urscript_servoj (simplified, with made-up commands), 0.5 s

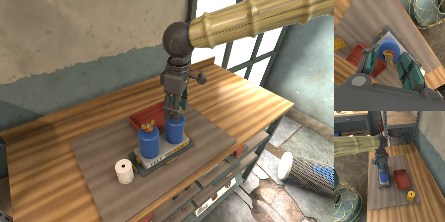R joints 142 14 50 99 -39 -68 10, 675 73 194, -1 0 -100, -71 70 1, 56. Torso joints 469. Camera 247 269 593, 71 -27 -65, -35 -94 1
servoj([2.4739, 0.2527, 0.8773, 1.7344, -0.6788, -1.1795, 0.1802])
rq_move(128)
set_torso([0.469])

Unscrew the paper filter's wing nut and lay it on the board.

servoj([2.6424, 0.0800, 0.6268, 1.7380, -0.3708, -1.0476, 1.1191])
